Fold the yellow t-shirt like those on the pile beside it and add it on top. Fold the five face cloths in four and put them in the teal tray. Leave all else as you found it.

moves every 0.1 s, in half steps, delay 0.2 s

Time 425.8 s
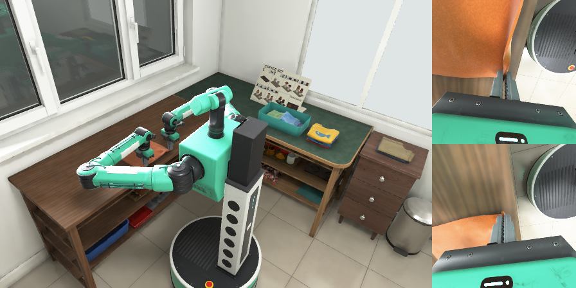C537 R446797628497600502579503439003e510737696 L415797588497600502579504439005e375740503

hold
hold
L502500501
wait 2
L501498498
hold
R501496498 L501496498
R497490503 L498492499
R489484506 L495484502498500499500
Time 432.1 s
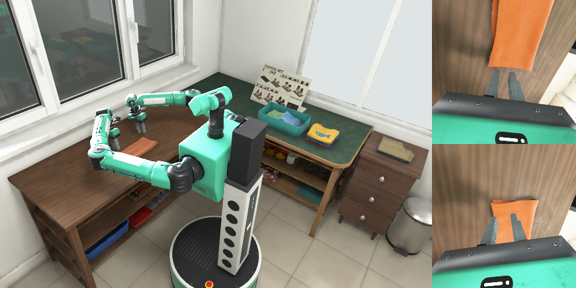C537 R398786655520598491592478468027e480732679 L370784609521597486581475447018e379733523

R501490475507474516503e505486504 L503472460508500512500
R501494477502470512500e501492503 L504474463505500509500
R502496479500468506503 L505474465502502505500
R502500479499468504500 L504474467503502503500
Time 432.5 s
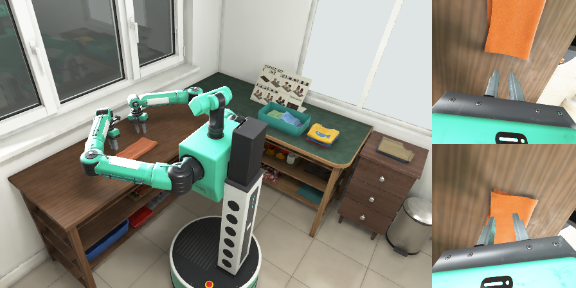C537 R398784649509600499599491488034e482730681 L370778600512599493584486447018e376730510

R502502479499468502503 L505478465501502503500
R500498478499468502500 L505474465501502503500
R500498478499468502504 L507474466503502503500
R502500479499468502500 L506476464503502503500
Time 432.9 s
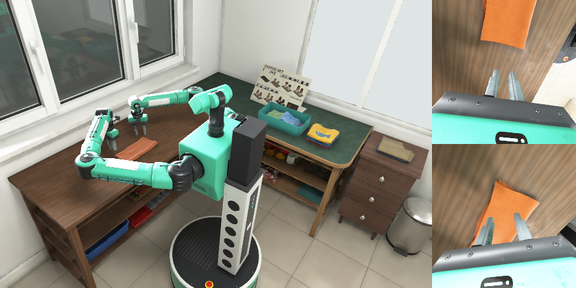C537 R398784645507600500599493513040e481730681 L371773593509599494583489445018e375727502

R500500478499468504503 L506478464501504503500
R499502480499468504500 L507478466501504503500
R499502480499468502503 L507478466501502503500
R499502480499468502500 L508478464501502503500
